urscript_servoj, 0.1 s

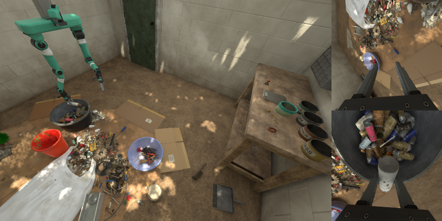R joints 92 -8 40 13 -39 -145, 32 -254 395, 14 12 -98, -68 73 -1, 41. L joints -13 -5 91 15 -52 60, 355 68 606, 50 -32 -80, -64 49 -60, 50. Torso joints 160. Base. Camera 1729 -603 1716, -34 58 -74, 82 56 7
servoj([1.5985, -0.1473, 0.6981, 0.2197, -0.6881, -2.5264]) # right
rq_move(125) # right
servoj([-0.2233, -0.0885, 1.5875, 0.2642, -0.9051, 1.0548]) # left
rq_move(97) # left
set_torso([0.160])
set_base([0.000, 0.000, 0.0000])

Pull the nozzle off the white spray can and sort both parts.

servoj([1.6971, -0.0047, 0.4195, 0.1637, -0.5223, -2.5985]) # right
rq_move(155) # right
servoj([-0.2228, -0.0878, 1.5863, 0.2628, -0.9041, 1.0546]) # left
set_base([0.000, 0.000, -0.0001])
